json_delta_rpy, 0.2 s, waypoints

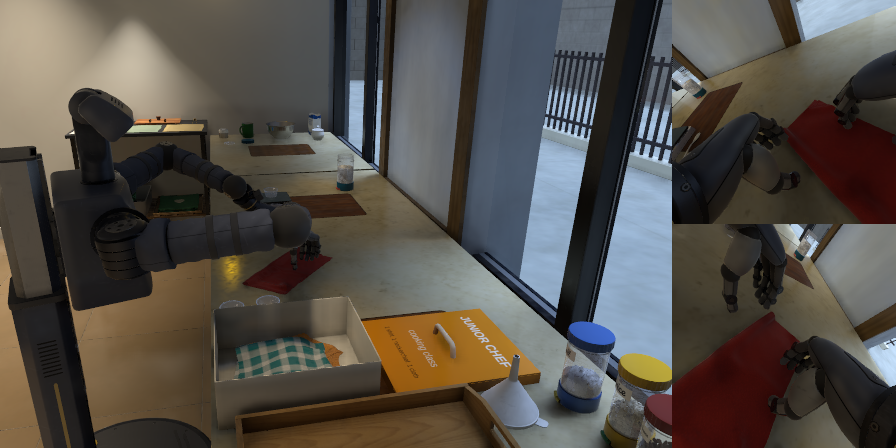R 571 30 44, 0 6 -100, 74 67 4, 51, tips 15 14 124, 21 80 125, 4 80 125, -13 81 122, -28 82 110. L 556 168 68, 8 -19 -98, -98 -20 -4, 51, tips 15 -14 125, 21 -80 125, 4 -80 125, -13 -80 122, -28 -82 110. Base. Camera -28 -1275 707, 45 82 -35, 88 -48 1

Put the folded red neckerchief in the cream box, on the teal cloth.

{"right": {"position": {"x": 2.8, "y": 1.9, "z": -14.2}, "rotation": {"roll": 0.0, "pitch": -0.2, "yaw": 0.1}, "grip": 0.54, "thumb": {"thumb_x": -0.2, "thumb_y": 0.4, "thumb_z": 0.0}, "index": {"index_x": -0.1, "index_y": -0.2, "index_z": 0.0}, "middle": {"middle_x": 0.0, "middle_y": -0.7, "middle_z": 0.0}, "ring": {"ring_x": 0.1, "ring_y": -0.5, "ring_z": 0.0}, "little": {"little_x": 0.1, "little_y": 0.1, "little_z": 0.0}}, "left": {"position": {"x": -7.4, "y": 0.9, "z": -3.2}, "rotation": {"roll": 0.0, "pitch": 0.0, "yaw": 0.6}, "thumb": {"thumb_x": 0.1, "thumb_y": 0.2, "thumb_z": 0.0}, "index": {"index_x": -0.1, "index_y": 0.3, "index_z": 0.0}, "middle": {"middle_x": 0.0, "middle_y": -0.4, "middle_z": 0.0}, "ring": {"ring_x": 0.0, "ring_y": -0.4, "ring_z": 0.0}, "little": {"little_x": 0.1, "little_y": 0.2, "little_z": -0.8}}}
